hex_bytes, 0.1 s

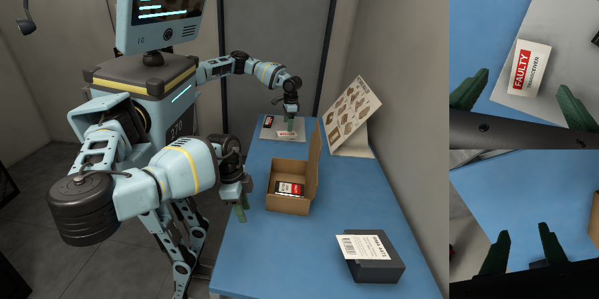R 34 519 497, 25 97 -8, 26 2 97, 40. L 303 588 1159, -1 100 1, 2 -1 100, 94. Base. Camera 672, -2 53 85, 100 4 0

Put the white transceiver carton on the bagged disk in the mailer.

800800800800800800A3E7FB80A8678028017F125A800800800
